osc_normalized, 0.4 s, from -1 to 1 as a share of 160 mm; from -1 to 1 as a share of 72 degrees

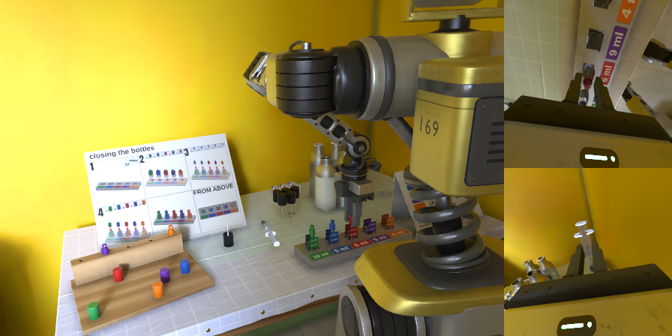R 539 -291 1045, 100 0 -2, 0 -100 0, 15. L 369 17 826, 0 0 -100, -97 -25 0, 24. Base. Camera -532 367 1293, 94 -9 -31, -11 -99 -4

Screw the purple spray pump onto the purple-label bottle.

[0.000, 0.000, 0.000, 0.000, 0.000, 0.000, 1.00, -0.014, 0.160, 0.269, 0.000, 0.000, 0.164, 0.55, 0.000, 0.000, 0.000]
